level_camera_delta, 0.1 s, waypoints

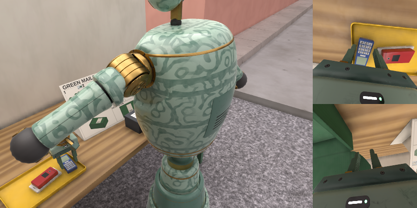R 60 646 1302, -52 75 41, -61 1 -79, 30. L -395 723 703, 0 100 1, -73 0 -69, 51. Base. Camera 764, -1 53 85, 100 2 0

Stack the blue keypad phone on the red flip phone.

R500500501500500499500 L500520500500501500500 B500500500
